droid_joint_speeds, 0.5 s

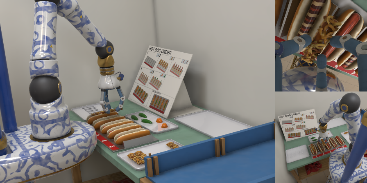R joints -61 14 -38 132 14 38 102, 353 139 91, 0 -1 -100, 0 -100 1, 34, tips 0 -26 146, 20 13 146, -21 13 146. Torso joints 548. Base. Camera -301 -1544 609, 41 88 -24, 89 -44 -9

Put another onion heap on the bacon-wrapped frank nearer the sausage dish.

[0.02, 0.16, 0.13, -0.05, 0.17, -0.08, -0.03, 0.86, 0.000, 0.000, 0.000, 0.000, 0.000, 0.000, 0.000, 0.000, 0.000, 0.000, 0.000, 0.000, 0.000]
